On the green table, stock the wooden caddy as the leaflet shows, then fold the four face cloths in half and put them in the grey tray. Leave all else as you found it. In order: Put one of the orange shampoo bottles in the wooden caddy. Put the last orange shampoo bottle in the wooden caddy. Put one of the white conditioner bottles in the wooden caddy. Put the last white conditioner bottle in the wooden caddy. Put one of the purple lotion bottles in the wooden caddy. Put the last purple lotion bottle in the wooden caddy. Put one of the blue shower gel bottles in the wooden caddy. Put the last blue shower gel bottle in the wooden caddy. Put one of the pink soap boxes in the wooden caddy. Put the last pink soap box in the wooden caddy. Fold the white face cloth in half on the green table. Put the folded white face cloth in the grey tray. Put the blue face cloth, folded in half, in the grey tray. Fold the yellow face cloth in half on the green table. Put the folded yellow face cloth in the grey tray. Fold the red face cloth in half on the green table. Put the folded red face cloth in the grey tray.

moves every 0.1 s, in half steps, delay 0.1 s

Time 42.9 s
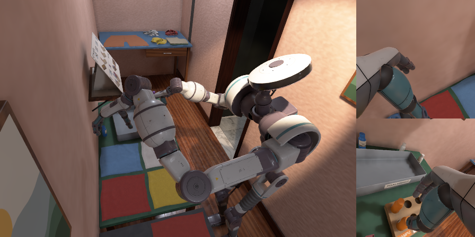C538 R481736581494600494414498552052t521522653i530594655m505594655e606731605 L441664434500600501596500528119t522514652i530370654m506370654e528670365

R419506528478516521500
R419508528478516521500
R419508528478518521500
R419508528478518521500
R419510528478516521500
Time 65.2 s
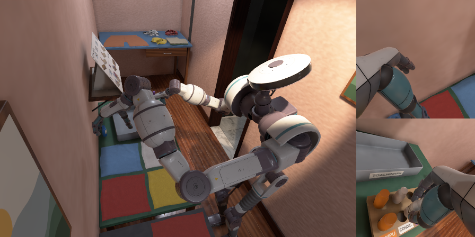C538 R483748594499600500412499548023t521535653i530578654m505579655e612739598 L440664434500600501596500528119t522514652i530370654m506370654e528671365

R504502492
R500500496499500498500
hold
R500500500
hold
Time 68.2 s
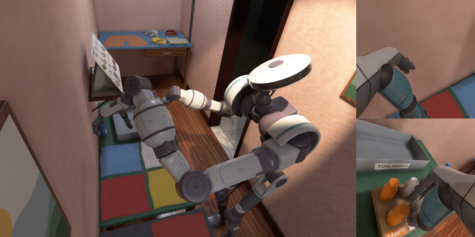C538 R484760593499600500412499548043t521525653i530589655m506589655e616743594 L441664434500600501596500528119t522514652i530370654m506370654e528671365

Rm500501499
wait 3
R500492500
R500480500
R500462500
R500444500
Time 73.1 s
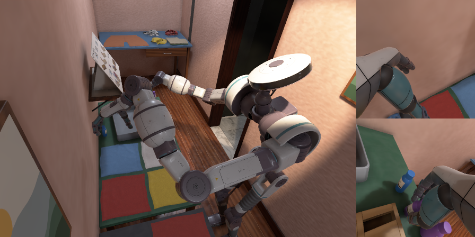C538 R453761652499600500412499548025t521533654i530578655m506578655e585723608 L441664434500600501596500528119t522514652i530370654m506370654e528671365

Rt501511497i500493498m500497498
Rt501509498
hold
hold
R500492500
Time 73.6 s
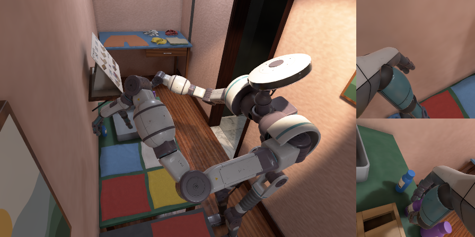C538 R453761652500600500412499548024t521534653i530578655m505579654e585723607 L441664434500600501596500528119t522514652i530370654m506370654e528671365

R500480500
R500462500
R501446497
R502432489
R507430474t501510498
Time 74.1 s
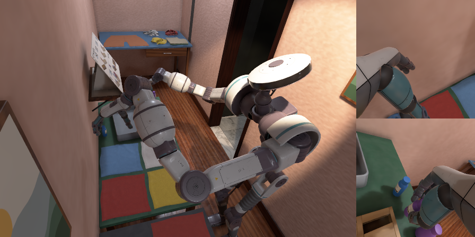C538 R453752652499600500412499548024t521534653i530578655m505579654e585721609 L441664434500600501596500528119t522514652i530370654m506370654e528671365

R515454448499502498500t502512498i499492498
R520482422t502513497i499491497m501496499
R524500410499502498500t502514497i500490497
R523504408500502500500i500490497
R523504408
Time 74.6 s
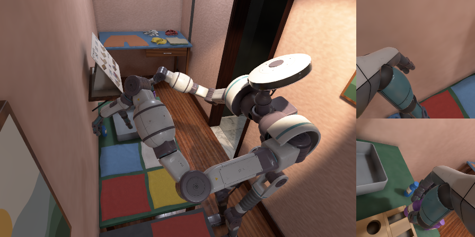C538 R458744634499600501413499549023t521534653i530578655m506579654e589723608 L441664434500600501596500528119t522514652i530370654m506370654e528671365

R524506410497502499500
R523508417e515518490
R519510425499502498500
R514510435 L500500500
R511512445
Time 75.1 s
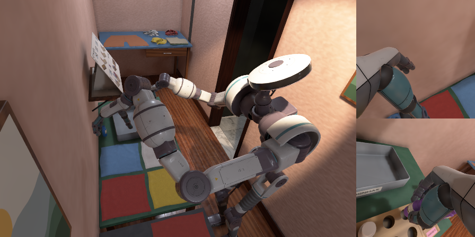C538 R464746612499600501414499551023t521534653i530578655m506579654e595730605 L441664434500600501596500528119t522514652i530370654m506370654e528671365

R510512458
R509512467
R507508478
R504504488
R500502496
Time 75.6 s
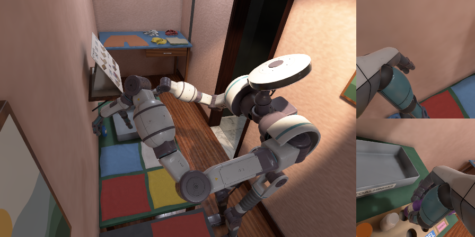C538 R466748603499600501414499551023t521534653i530578655m506579654e597734602 L441664434500600501596500528119t522514652i530370654m506370654e528671365

R499502498
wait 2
R500502500
R502506499
R502514499
R501520497
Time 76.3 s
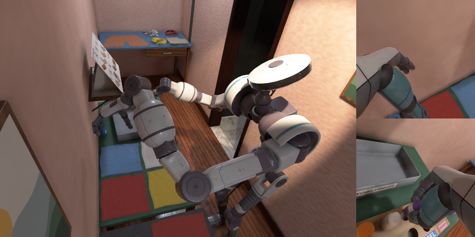C538 R466749602500600501414499551023t521534653i530578655m506579654e597734602 L441664434500600501596500528119t522514652i530370654m506370654e528671365

R502522499
R502524499
R502524499
R500524500
R500522500t502509498i499493498m500497499
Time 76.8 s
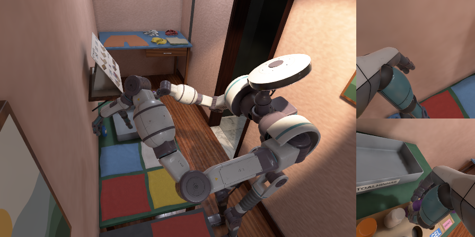C538 R466755602500600500414500551023t521534653i530578655m506579654e599736600 L441664434500600501596500528119t522514652i530370654m506370654e528671365

R500518500
R500510500
R500506500
hold
hold
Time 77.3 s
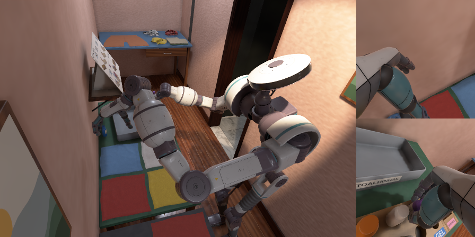C538 R466759602500600501414499551024t522534653i530578655m506579654e600738599 L441664434500600501596500528119t522514652i530370654m506370654e528671365

Rt501508498i500494498m500498499
Rt500503500i500498500m500499500
Rt500499500i500501500m500501500
hold
Rt500499500i500501500m500501500
Rt500499500i500501500m500501500
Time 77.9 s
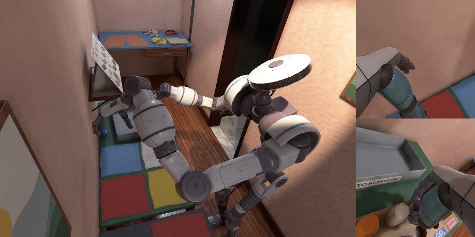C538 R466760602500600501414499551027t521532653i530580655m506580655e600738599 L441664434500600501596500528119t522514652i530370654m506370654e528671365

Rt500497500i500503500m500503500
Rt500494500i500509500m500508500
Rt500492500i500510500m500510500
Rt500495500m500507500
Rt500499500
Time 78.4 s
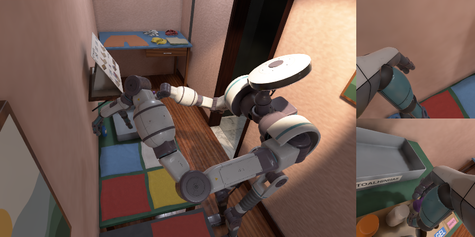C538 R466760602500600501414499551043t521525653i530589655m506589655e600738599 L441664434500600501596500528119t522514652i530370654m506370654e528671365

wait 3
R500492500
R500482500
R500464500
R498446501
R499428503
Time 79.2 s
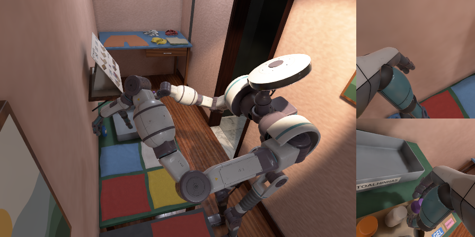C538 R466754602499600501414499551045t521525653i530591655m506591655e598736600 L441664434500600501596500528119t522514652i530370654m506370654e528671365

R500424511
R500444540
R500470570e501474521
R501490589
R503498593
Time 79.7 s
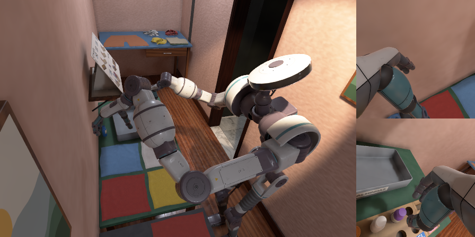C538 R466740610500600501414499551045t521525653i530591655m506591655e596730605 L441664434500600501596500528119t522514652i530370654m506370654e528671365

R503504593
R503504593
R500502592
R501502594
R502502593
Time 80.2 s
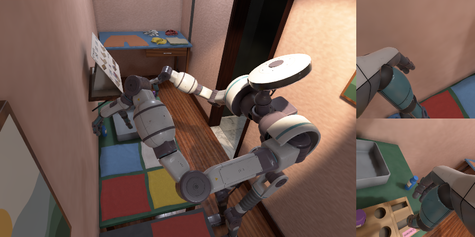C538 R467740635500600500414500551045t521525653i530591655m506591655e596726608 L441664434500600501596500528119t522514652i530370654m506370654e528671365

R502506591
R502506587
R501510578
R501530555
R501548532
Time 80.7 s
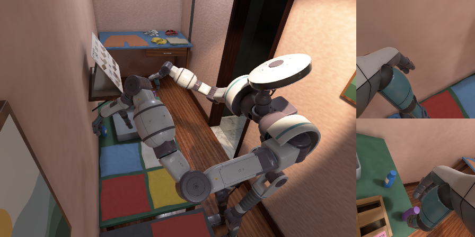C538 R467742659500600500414500551045t521525653i530591655m506591655e593721611 L441664434500600501596500528119t522514652i530370654m506370654e528671365

R500556513
R499552503
R499546498
R499540498
R500530500
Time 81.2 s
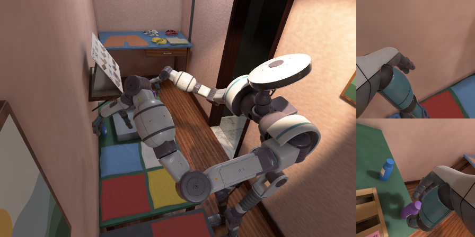C538 R467755664500600500414500551045t521525653i530591655m506591655e594724609 L441664434500600501596500528119t522514652i530370654m506370654e528671365

R500524500
R500516500
R502510499
R502504499
R500502500
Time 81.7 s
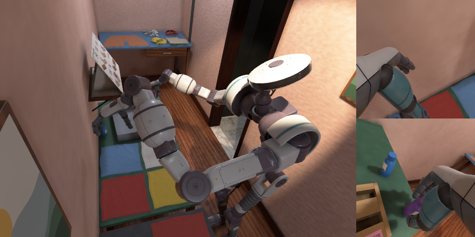C538 R467761664500600500414500551045t521525653i530591655m506591655e594726607 L441664434500600501596500528119t522514652i530370654m506370654e528671365

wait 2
Rt500503500i500497500m500498500
Rt500507500i500494500m500495500
Ri500494500m500495500
Rt500505500i500494500m500494500
Rt500505500i500494500m500494500
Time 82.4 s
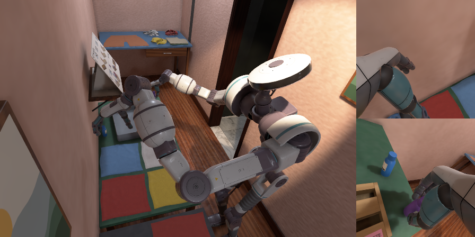C538 R467761664500600501414500551033t521532653i530585655m506586655e594726607 L441664434500600501596500528119t522514652i530370654m506370654e528671365

Rt500504500i500494500m500494500
Rt500504500i500494500m500494500
Rt500501499i500498499m500499499
Rt500507498i500496498m500499499
Rt501513497i500493498m500498499
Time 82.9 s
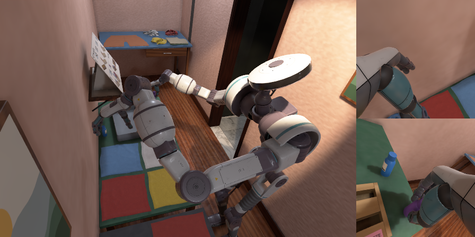C538 R467761664500600501414499551025t521534654i530579655m506580655e594726607 L441664434500600501596500528119t522514652i530370654m506370654e528671365

Rt501516496i500491497m500496498
hold
Ri499490497m500495498
hold
hold
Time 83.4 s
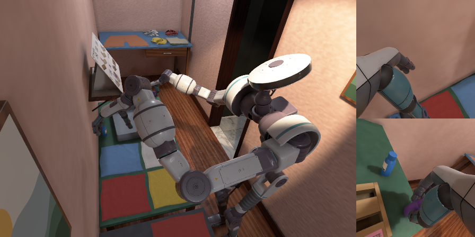C538 R467761664500600501414500551023t521536653i530579654m505580654e594726607 L441664434500600501596500528119t522514652i530370654m506370654e528671365

R500492500
R500482500
R500464500e502484512
R501450497
R503434490
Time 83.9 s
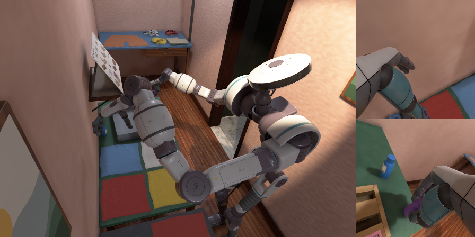C538 R467758664500600501414499551023t521536653i530580654m505580654e594725609 L440664434500600501596500528119t522514652i530370654m506370654e528671365

R503428480
R510450453
R517480425
R521498413
R520502411497502499500
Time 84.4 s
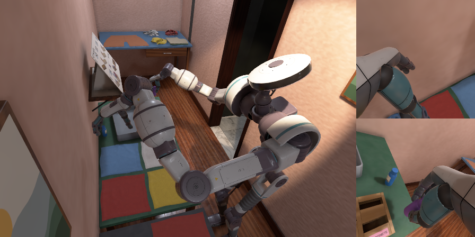C538 R470744654499600501414499551023t521536653i530580654m505580654e597724609 L441664434500600501596500528119t522514652i530370654m506370654e528671365

R520504409497502499500
R518504410
R519504412
R519506414
R517506419
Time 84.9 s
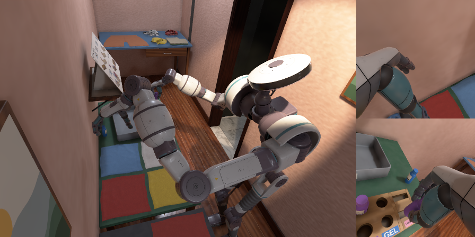C538 R475744630499600501415499552023t521536653i530580654m505580654e604732604 L441664434500600501596500528119t522514652i530370654m506370654e528671365

R516510428499502498500e515514488
R514512439
R511512449
R508512459
R505508468
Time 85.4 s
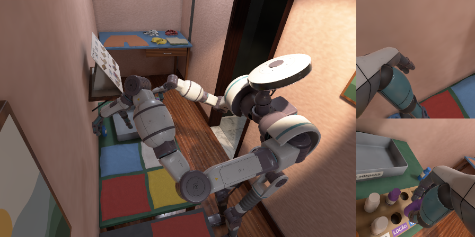C538 R479747610499600501415499553023t521536653i530580654m505580654e609737600 L441664434500600501596500528119t522514652i530370654m506370654e528671365

R503506480
R502504489
hold
hold
R500500500
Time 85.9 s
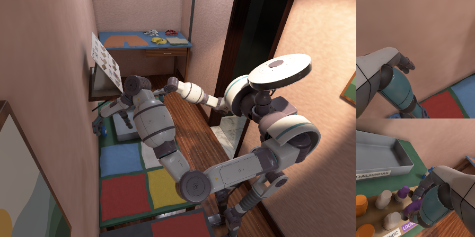C538 R480748606500600501415499553023t521536653i530580654m505580654e609738599 L441664434500600501596500528119t522514652i530370654m506370654e528671365

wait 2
R502502499
R502508499
R502514499
R503520497
R501522497
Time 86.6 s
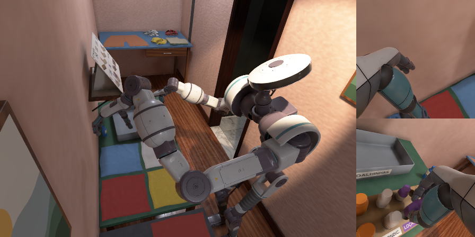C538 R480750606500600500415500553023t521536653i530580654m505580654e610739598 L441664434500600501596500528119t522514652i530370654m506370654e528671365

R500524500
R500524500
R502524499
R500520500
R500518500
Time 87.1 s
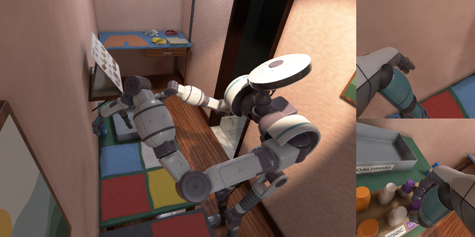C538 R481757606500600500415500553023t521536653i530580654m505580654e612741596 L441664434500600501596500528119t522514652i530370654m506370654e528671365

R500512500
R500508500
hold
hold
Rt501510497i500492498m501496499
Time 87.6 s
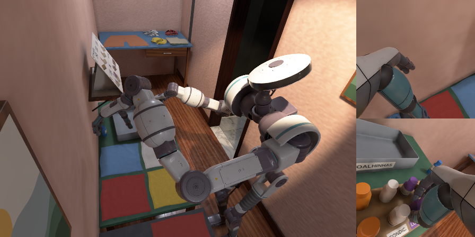C538 R480760606500600500415500553023t521536653i530580654m505580654e613742595 L441664434500600501596500528119t522514652i530370654m506370654e528671365

Rt500503500i500497500m500499500
Rt500499500i500501500m500501500
hold
Ri500501500m500501500
Rt500499500i500501500m500501500
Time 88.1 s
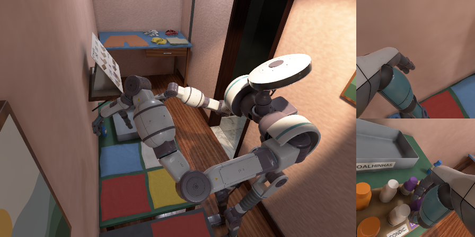C538 R480760606500600500415500553026t521534653i530581655m505582654e613742595 L441664434500600501596500528119t522514652i530370654m506370654e528671365

Rt500497500i500503500m500503500
Rt500492500i500507500m500507500
Ri500507500m500507500
hold
hold
